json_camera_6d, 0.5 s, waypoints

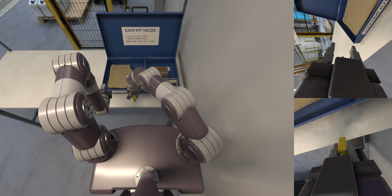R -96 -14 942, 0 47 88, 99 10 -5, 30. L -284 -59 795, -22 -51 83, 12 83 55, 51. Base. Head 0 62. Camera 1745, 0 -47 -88
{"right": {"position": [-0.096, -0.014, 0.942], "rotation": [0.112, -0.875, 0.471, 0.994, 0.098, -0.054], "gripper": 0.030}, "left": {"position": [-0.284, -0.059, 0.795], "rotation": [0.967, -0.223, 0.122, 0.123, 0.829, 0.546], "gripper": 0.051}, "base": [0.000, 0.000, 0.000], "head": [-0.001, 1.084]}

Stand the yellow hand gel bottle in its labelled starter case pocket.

{"right": {"position": [0.004, -0.021, 0.904], "rotation": [-0.422, -0.798, 0.430, 0.907, -0.372, 0.200], "gripper": 0.022}, "left": {"position": [-0.284, -0.058, 0.795], "rotation": [0.967, -0.223, 0.122, 0.123, 0.829, 0.545], "gripper": 0.051}, "base": [0.000, 0.000, 0.000], "head": [-0.002, 1.084]}
